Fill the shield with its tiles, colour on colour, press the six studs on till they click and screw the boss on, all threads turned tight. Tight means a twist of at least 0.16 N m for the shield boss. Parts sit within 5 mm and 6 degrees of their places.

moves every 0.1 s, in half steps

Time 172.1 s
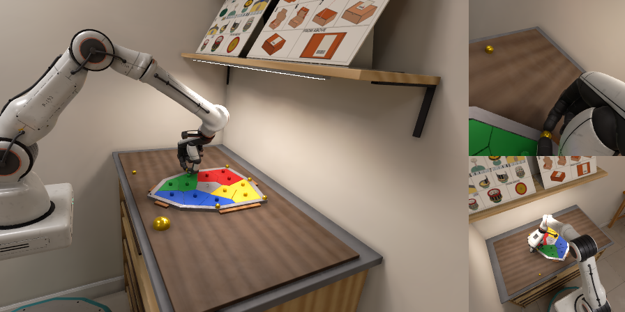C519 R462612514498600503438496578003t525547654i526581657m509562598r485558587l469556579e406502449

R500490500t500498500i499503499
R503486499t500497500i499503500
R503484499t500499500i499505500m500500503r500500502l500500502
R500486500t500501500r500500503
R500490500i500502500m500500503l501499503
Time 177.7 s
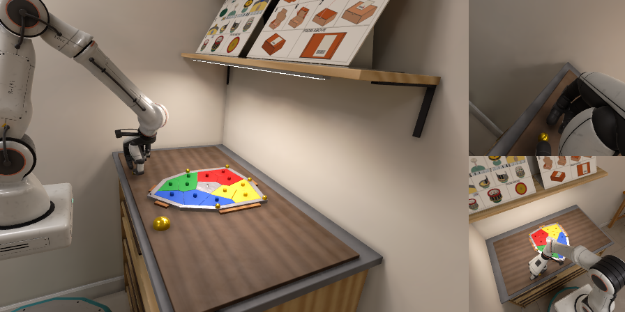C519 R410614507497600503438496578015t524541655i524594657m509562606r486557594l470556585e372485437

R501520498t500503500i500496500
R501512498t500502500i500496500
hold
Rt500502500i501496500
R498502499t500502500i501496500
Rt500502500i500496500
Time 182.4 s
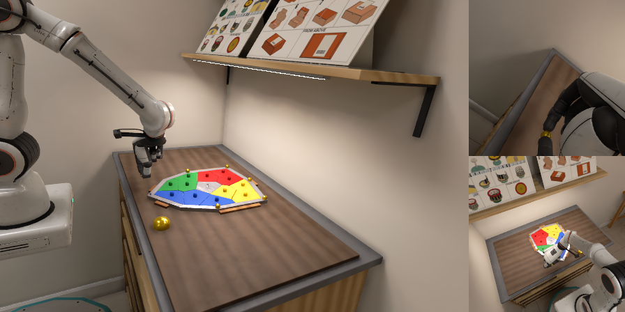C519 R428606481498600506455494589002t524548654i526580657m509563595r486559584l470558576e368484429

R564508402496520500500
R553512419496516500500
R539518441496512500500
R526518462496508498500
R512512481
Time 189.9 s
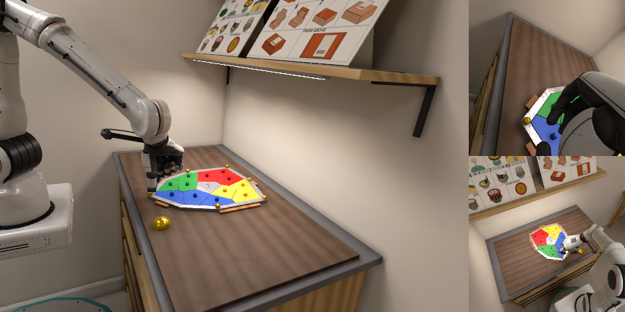C519 R447599450500600505498495600016t524540655i525594657m508562606r486557594l470555585e365483424

Rt500491511i499512514m500501514
Rt499471521i501531521m498518546
Rt498458518i506544515m498558565
Rt498459508i509537505m501575552
Rt499475500i508519499m503564521
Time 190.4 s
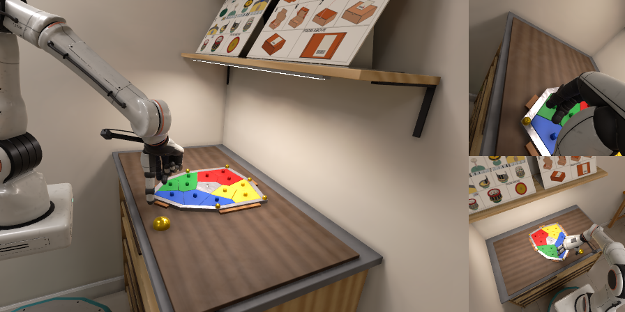C519 R447599451500600505498495600123t522492677i531645678m508628679r486557594l470555585e365483424

Rt499488498i504507499m502534502
hold
hold
R506500483498508499500t500505501i500491501m500493500
R515500463497518501500t500511501i500486501m500487500
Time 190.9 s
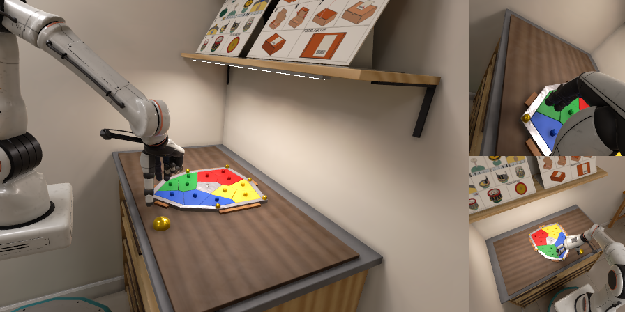C519 R448599448500600504502496600133t522489676i533642678m509644678r486557594l470555585e365483424

R523500438499530502500t500512501i500487500m500488500
R532502417498540499500t500512500i501489500m500488500
R534508407496544498500t500511500i501488500m500488500
R533514411496542500500t500511500i500488500m500488500
R528520429496534500500t500511500i500489500m500488500
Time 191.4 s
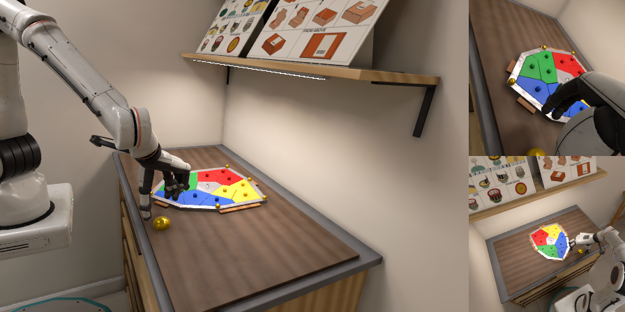C519 R456602426500600503538497593093t522508677i534621678m509624678r486557594l470555585e366484422

R519522451496522500500t500511500i500488500m500488500
R507514477496510498500t500510500i500495500m500488500
Rt500509500i500495500m500495500
R499500502498500499500t500503500i500497500m500496500
Rt500503500
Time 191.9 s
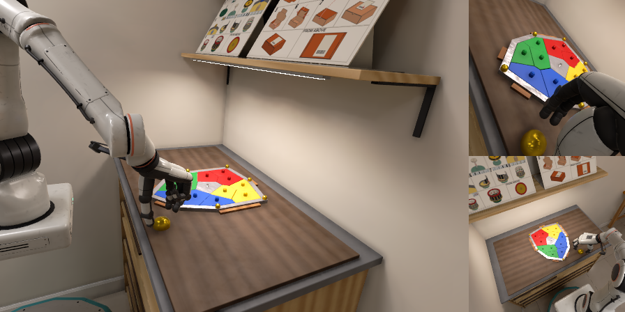C519 R458604421500600502544498590069t522521677i534611678m509611678r486557594l470555585e368484420

Rr500500499l500500499
R499506502t500501500i500498500m500498500r500501500l501500500
R497516501498500499500t500504500i500495500m500495500
R498524499t500505500i500495500
R500524500t500505500i500495500m500495500
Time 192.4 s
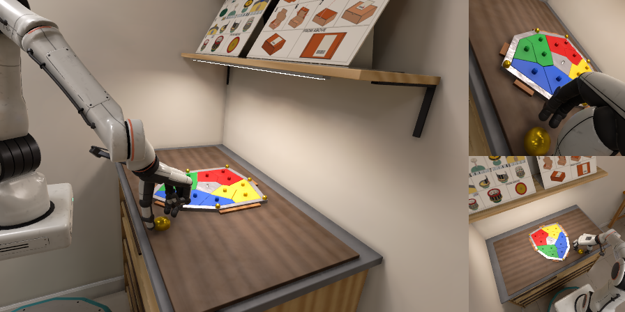C519 R458608421500600501544499590058t522526677i534605678m509605678r486557594l470555585e369484420

R500520500t500505500i500495500m500495500
R500514500t500504500i500495500m500495500
R498508499t499504500i500495500m500495500
Rt499505500i500495500m500495500
Rt499505500i500495500m500495500
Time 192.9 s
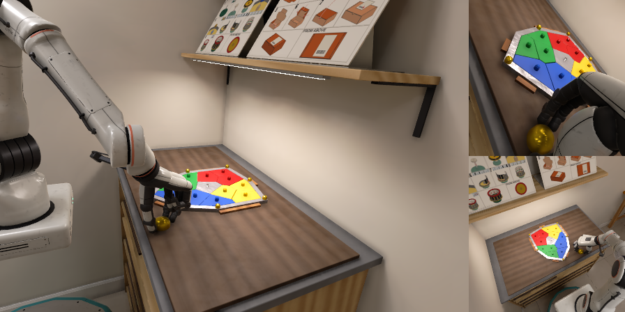C519 R458610421500600500544499590047t522530677i534598678m508598678r486557594l470555585e371484419

R499502502t500506500i500494500m500495500
Rt500507499i500494500m500495500
R499504502t500504499i500499500m501500500
Rt500511498i499497499m500498499r500500498l500501498
Rt501518497i499494498m500495498r500500496l501500496
Rt501521495i499492497m500492497r500500496l501500496
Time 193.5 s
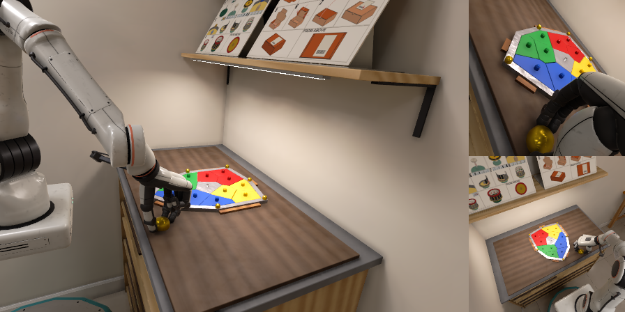C519 R458610421500600500544500590040t521533677i534594678m509594678r486557591l470556582e371484419

Rr500500496l501501496
R499502502t502520496i499490498m500491497r500500496l501501496
R499494502r500501496
R500482504r500501496l500501497
R506470514r500501496l500501497
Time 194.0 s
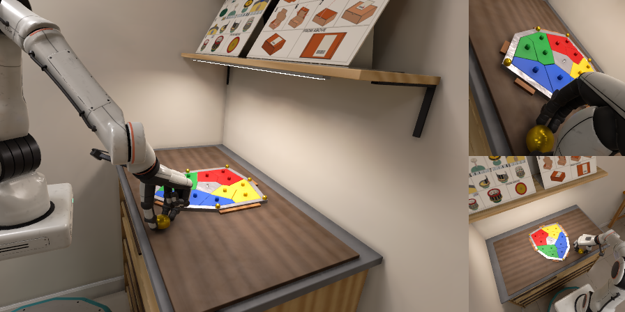C519 R458609422500600501544499590039t522533677i534594678m509594678r486558585l470557577e370484420

R513464531500504500500
R524460553500508500500r499501496l500501497
R532458573500510500500
R539472594501510498500
R543490608503512499500r500502499l500501499
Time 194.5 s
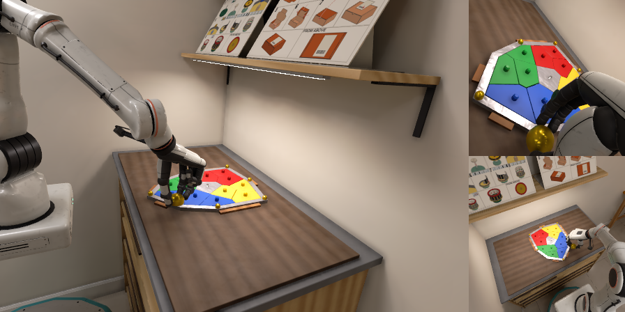C519 R466600441500600500551500586039t522533677i534594678m509594678r486559580l469559573e366483423

R549498613503514499500
R549498613502514496500
R549498615502514496500
R546500612502514496500
R543504599502514496500
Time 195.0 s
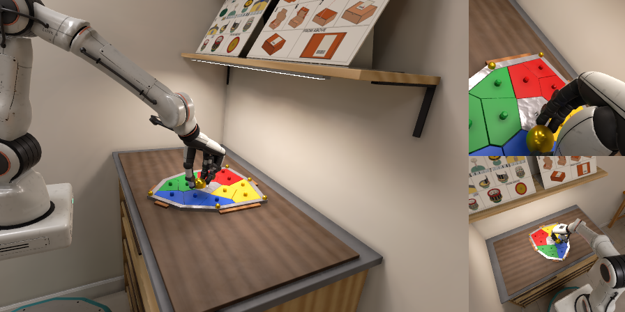C519 R480600471499600499562501578039t522533677i534594678m509594678r486560580l469559572e374485428

R536510584505510496500
R525514560505508496500
R517514540
R507508517
R501502503
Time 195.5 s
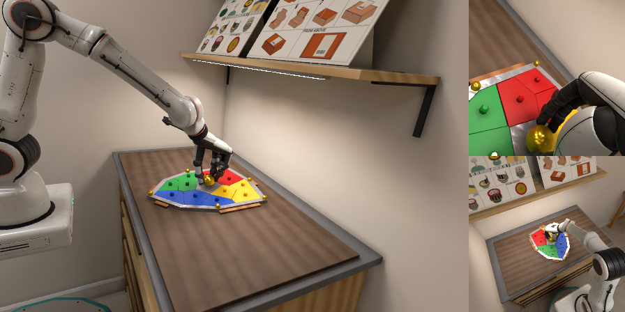C519 R485603484500600500566500575039t522533677i534594678m509594678r486560580l469559572e381487432

R499498497501502498500
hold
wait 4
R499498497
Rt503520496i498490497m499491497r499501499
hold
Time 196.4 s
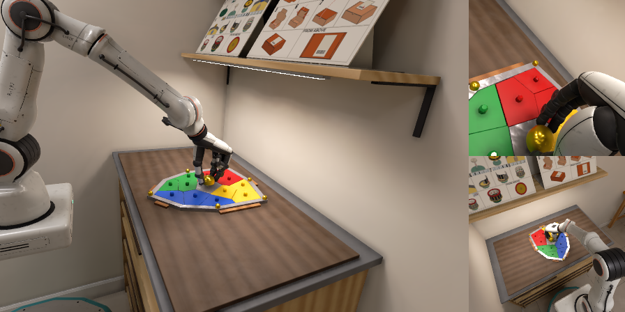C519 R485603483500600500567499575039t522533677i534594678m509594678r486561580l469559572e381487432

hold
R497500496
R496502495
R497504496
R498504499
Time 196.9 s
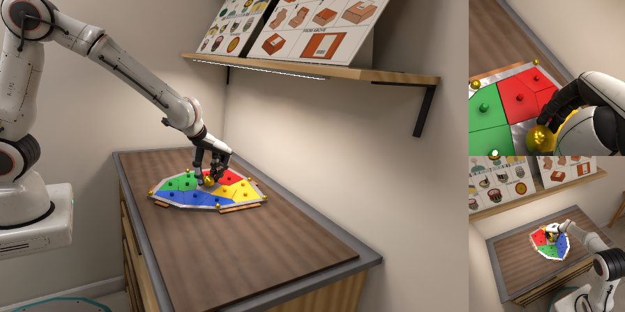C519 R485604483501600500567499575039t523533677i534594678m509593678r485561579l469560572e381487432

R498504499
R498504499
R498506499
R498504499
R498502499
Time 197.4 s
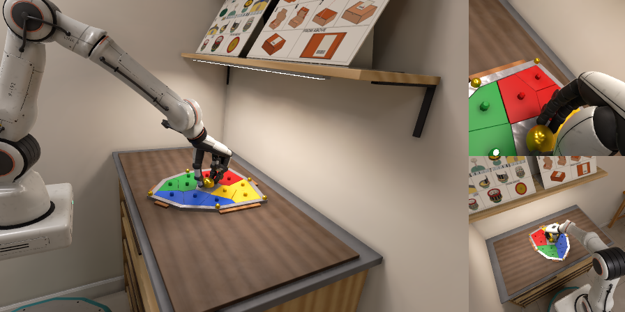C519 R485605483500600500567499575039t523534677i534594678m509594678r485561579l469560572e382487432

hold
hold
R498500499500510500500t501519496
R498500499503524499500
R499500497501532498500
R499500497500534500500
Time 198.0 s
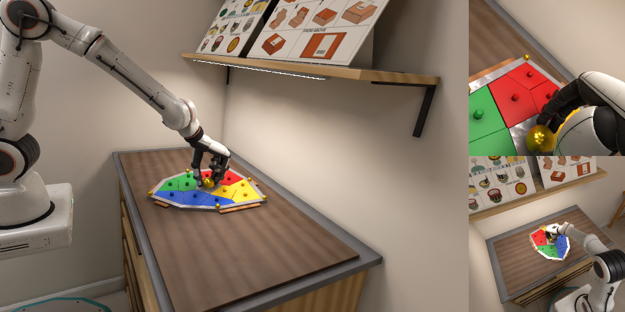C519 R485605483500600501579499562039t522534677i534594678m509594678r485561579l469560572e379486432

R498500499500532500500
R498500499500528500500
R498500499499522497500
R498500499501520498500
R498500499500520500500
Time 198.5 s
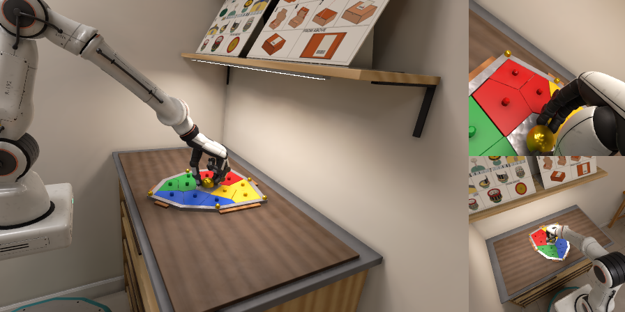C519 R485606483501600501591499541039t522534677i534594678m509594678r485561579l469560572e376485433

R499500497500520500500
R498500499500518500500
R498500499500520500500
R499500497500524500500
R498500499500526500500
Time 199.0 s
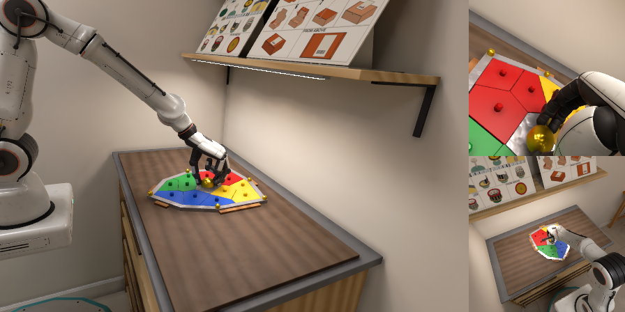C519 R485606482500600501597499522039t522534677i534594678m508594678r485561579l469560572e375485434

R498500499500530500500
R499500497500536500500
R499500497500540500500
R500500500498542499500
R500500500498532499500
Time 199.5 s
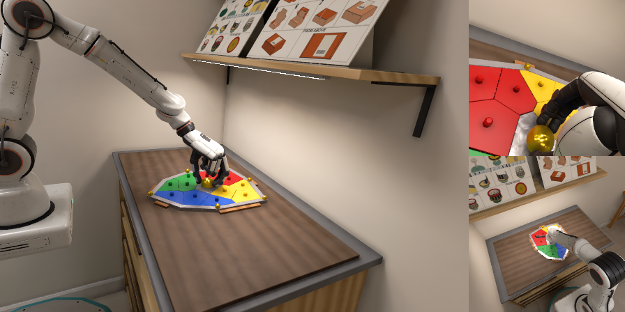C519 R485606482501600500599499488039t522533677i534594678m508594678r485561579l469560572e376486437

hold
hold
R501498498500500500500t501517497i499491498m500492498
Rt500508499i499496499m500497499
R498496499t500500499i500501500m500501500
R498494499t500499500
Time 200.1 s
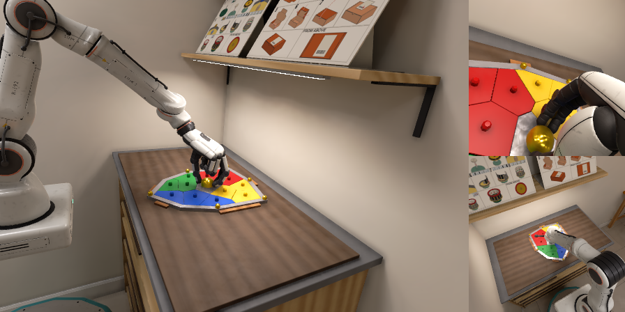C519 R485605482501600500599499485041t521532677i534595678m509594678r485561579l469560572e376486438

R498488499500502496500t500499500i500502500m500502500
R496482500497502492500t500498500i500502500m500502500
R501480498497500492500t500497500i500504500m500504500
R511486501499498493500i500506500m500507500r500498506l501497504
R527494523500486496500t500499500r500498505l500498504
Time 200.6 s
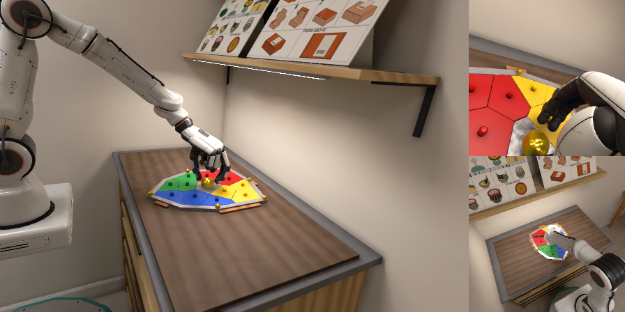C519 R487602482507600499599493485050t521528677i534600678m509600678r485560581l469559573e374486437

R539500543498474499500t500501500r500498509l501498508
R553502532500468500500l501499505
R557500507503468499500t501505499r500500505l501500502
R546498481503470499500t499507499r500500503l500500502
R526498462501472498500t494507499r500500503l500500502
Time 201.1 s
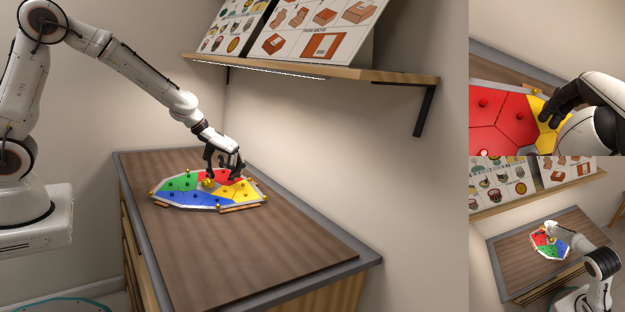C519 R499602488506600500599494512051t526530677i534603678m509603678r486558591l469557581e383488439

R509498457501476498500t493503500l500500502
R492498464501478498500t495500500r500499502l501500502
R479500471501482498500t496497500
R475500474501482498500t499495500
R467500485500480500500t500494501l501499501
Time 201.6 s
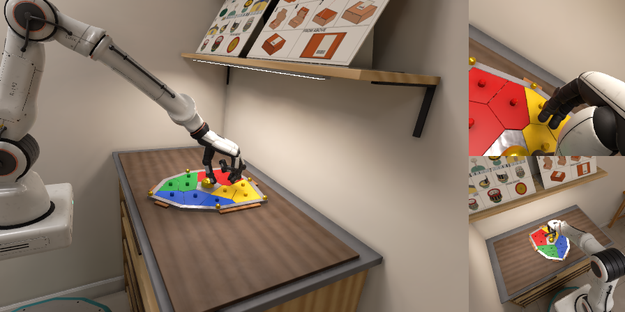C519 R497602480507600502595493532047t519535676i534603678m509603678r486557594l470556584e380487434

R454500501500478500500t501494501
R451500517500476500500t502497501
R457500541502472501500t504498500
R471500560502468501500t505499500
R498500564502468501500
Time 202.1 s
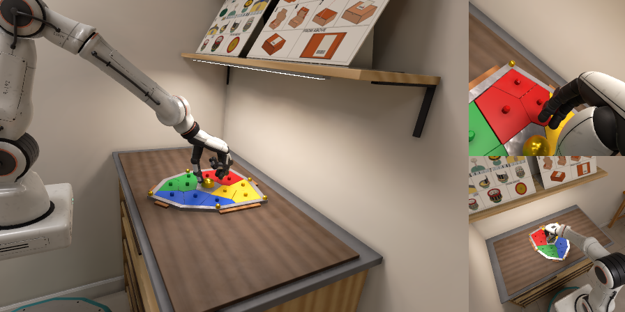C519 R486602487506600503584493554056t519525677i534603678m509603678r486557594l470555584e375485433

R526500558501468503500t504504500
R546500533501466503500t501505500
R555498503503466499500t498507500
R542498470503466499500t493506499
R519498449503466499500t492501500
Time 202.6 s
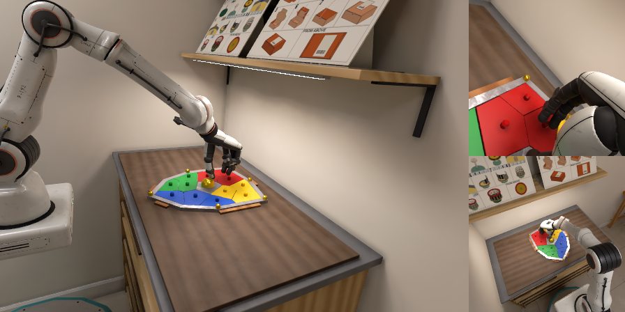C519 R495602494504600504563494577046t526535676i534603678m509603678r486557594l470555584e390490436

R488500444503466499500t494496500
R458502451503466499500t495492501
R438502477500466500500t499489501
R429502506499468502500t502491501
R440504537498468504500t504494501
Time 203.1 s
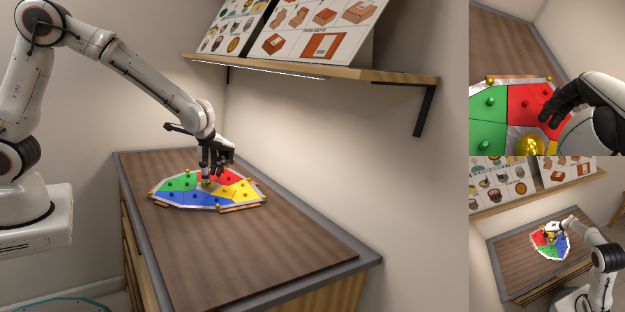C519 R487602485505600506539492592052t516530676i534603678m509603678r486557594l470555584e388489432

R463506555500468504500t506498501
R495506558500466504500t506503501
R522506549501466503500t504508500
R543506525502466501500t498511499
R551506493502466501500t491509499
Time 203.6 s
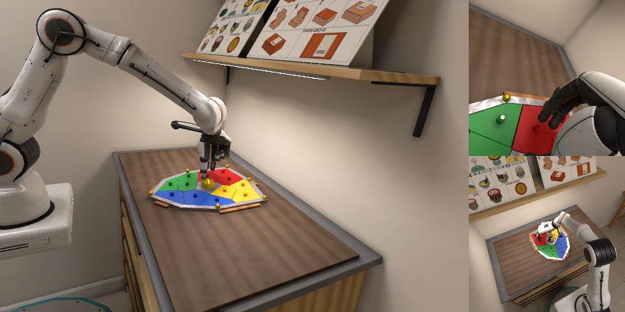C519 R485602499501600506506494600052t528530677i534603678m509603678r486557594l470555584e398494437

R539504459502466501500t492503500
R516502438502466501500t493498500
R482502434500468500500t495493501
R459504445497470501500t499491501
R467506458495480502500t503493501
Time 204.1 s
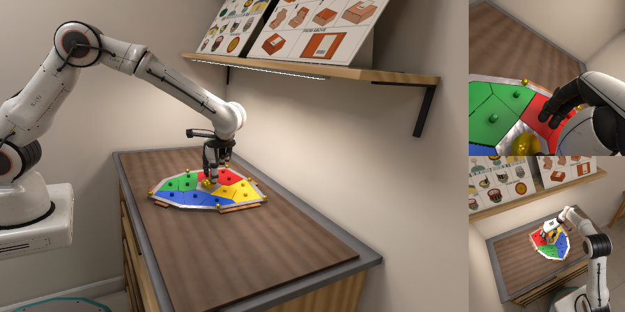C519 R486602486500600507476493597050t515532676i534603678m509603678r486557594l470555584e406499434

R490510472490494502500t505495501
R501508485t504498501
Rt502501500
hold
hold
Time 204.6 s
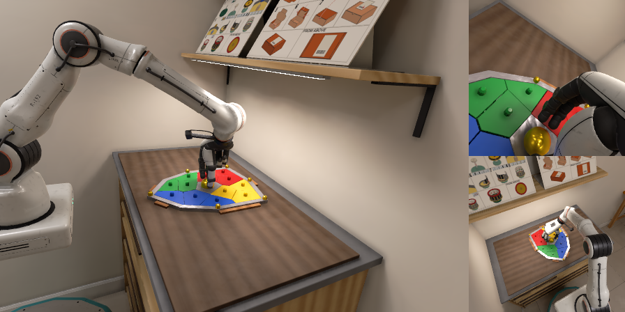C519 R485604483499600503473497596053t521529677i534603678m509603678r486557594l470555584e406499434

R496492500504498502500
R492486503508498502500
R468490510
R444498521
R452502541500498500500
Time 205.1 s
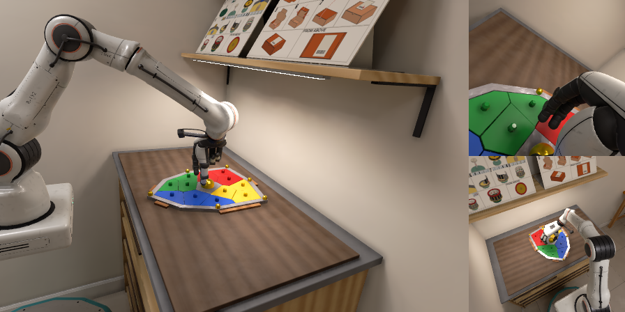C519 R479602485498600507472493596053t521529677i534603678m509603678r486557594l470555584e402496434

R478502556t501501500
R508502558
R533502549500498500500t496505499
R553502523503496499500t493502500
R560502493503496499500t493499500
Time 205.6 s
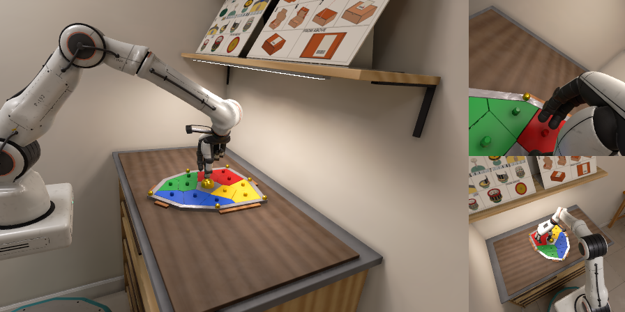C519 R483602498497600506471494595046t523536676i534603678m509603678r486557594l470555584e406500439

R546502463t495497500
R525502443501498498500t496493501
R493500440t500492501
R466500449500498500500t503492501
R446502474t505495501
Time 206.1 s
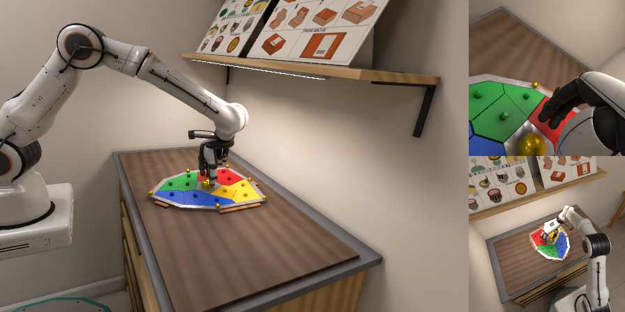C519 R483603485498600507469493595055t517527676i534603678m509603678r486557594l470555584e408500435

R442502504t505498501
R454500532499498502500t504501500
R473498552t503504500
R505500556t501506499
R531500550500498500500t497508499
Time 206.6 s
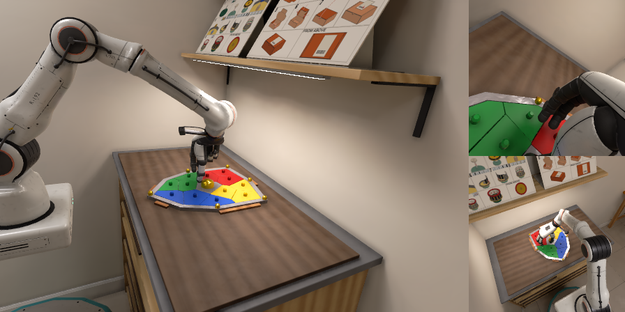C519 R477603495497600505469494595053t529529677i534603678m509603678r486557594l470555584e403497437

R552500525501496498500t492506499
R561500495t491501500
R548502464503498499500t494498500
R528502442t494493501
R496502437501498498500t498491501
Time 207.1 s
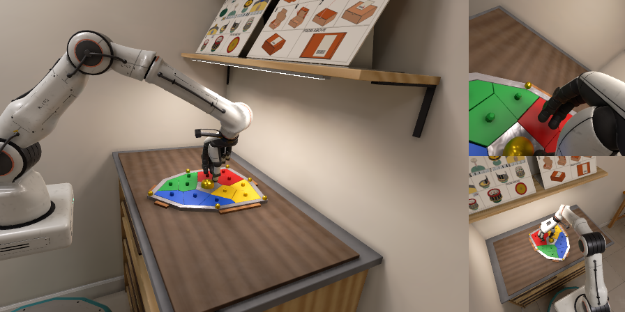C519 R488603490498600506466493594047t516534676i534603678m509603678r486557594l470555584e411503437

R474502446t502490502
R478504459496498498500t505493502
R495508475492500498500t506496501
R504504488t503501500
Rt502503499
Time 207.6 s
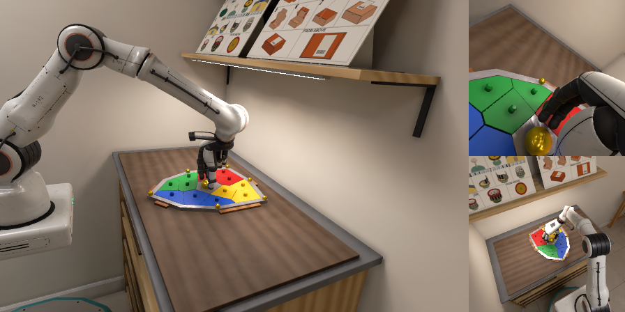C519 R485604482499600503466497594055t521527677i534603678m509603678r486557594l470555584e408501434

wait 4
R497498501
hold
hold
hold
R499492502504500502500
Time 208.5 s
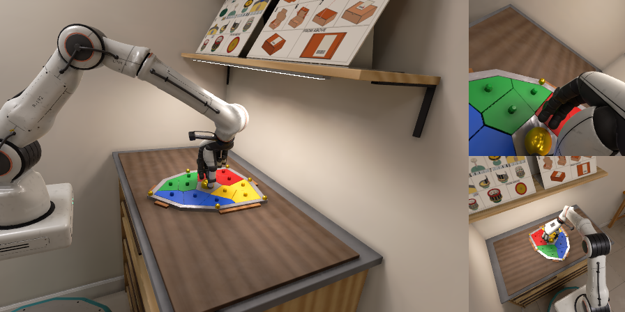C519 R485604483499600503466497594052t521529676i534603678m509603678r486557594l470555584e408501435

R493486505508502502500
R467490508
R441496514502500501500
R441498539
R467498559
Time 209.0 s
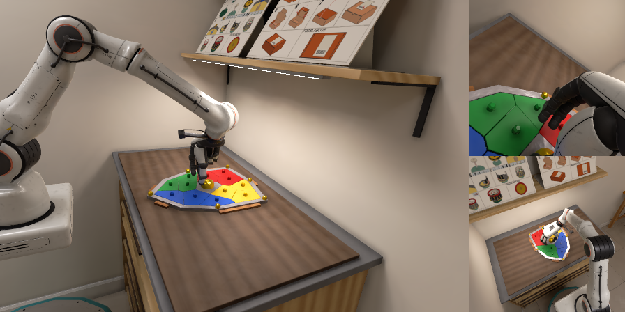C519 R476603486498600506466493594052t521529676i534603678m509603678r486557594l470555584e402496435

R505500564
R537500555
R556502522
R560504488
R548502459
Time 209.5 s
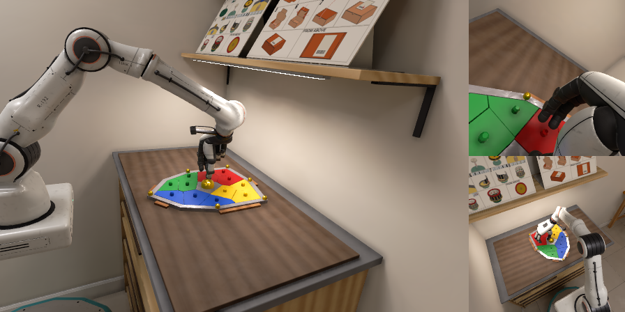C519 R484603498497600506466493594048t523534676i534603678m509603678r486557594l470555584e410503440

R528502442t498495501
R496502437
R473502443t503493502
R476506459496500498500t505495501
R491510473492500498500t506497501
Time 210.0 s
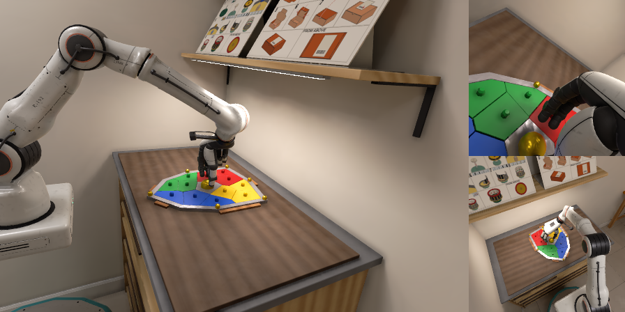C519 R484604484499600506466494594054t521527677i534603678m509603678r486557594l470555584e408501435

Rt502501500
R502500496496500500500t499502500
R499498497t499503500
hold
Rt500504500i500497500m500497500
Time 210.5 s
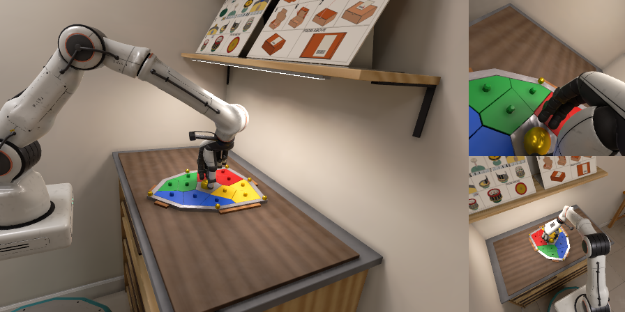C519 R485605483499600502466497594052t522530677i534603678m509603678r486557594l470555584e408501435

R496504498t500506500i500494500m500495500
R496508498498500499500t500506500m500495500
R496508498t500506500i500494500m500495500
R498506499498500499500t500500499i500494500m500495500
R498506499i500494500m500495500
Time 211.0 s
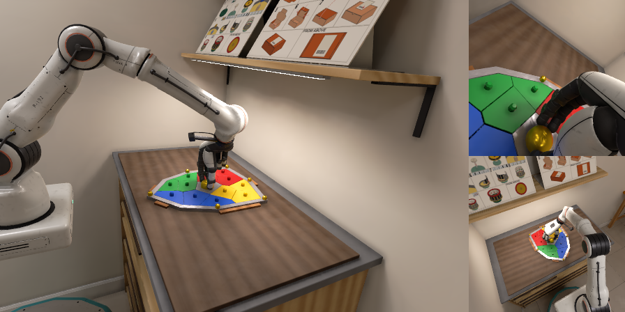C519 R485606483499600501466499594040t522534677i534595679m509596678r486557594l470555584e408501435

R498506499500504500500t500506499i499498499m500499499
R496506498501524498500t501515497i499496498m500497498r500501497l500501498
R498506499501548498500t502523495i498492497m500494497r500500496l501500496
R498504499500574500500t502523495i498490498m500492498r500500496l501501496
R498504499502590501500m500492498r500500496l501501496
